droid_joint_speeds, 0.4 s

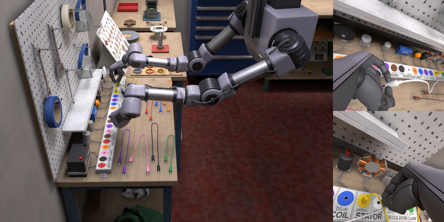R joints 38 6 62 -13 -65 32, 684 -383 71, 5 0 -100, 85 -53 5, 0, tips 15 39 124, 21 48 124, 5 59 127, -12 43 56, -28 40 51. L joints 54 -9 43 36 -78 31, 673 2 118, -37 -79 -49, -86 9 50, 1, tips 15 -34 108, 22 -55 109, 5 -45 63, -12 -43 56, -28 -40 51. Torso joints 523. Base. Camera 731 1296 1000, -16 -81 -56, -98 19 0

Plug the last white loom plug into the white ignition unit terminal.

[0.02, -0.06, -0.08, -0.18, 0.02, 0.01, 1.00, 0.000, 0.000, 0.000, 0.000, 0.000, 0.000, 0.000, 0.000, 0.000, 0.000, 0.000, 0.000, 0.000, 0.000, 0.000, 0.00, 0.00, 0.00, 0.00, 0.00, 0.00, 1.00, 0.000, 0.000, 0.000, 0.000, 0.000, 0.000, 0.000, 0.000, 0.000, 0.000, 0.000, 0.000, 0.000, 0.000, 0.000, 0.000, 0.000, 0.000, 0.000]
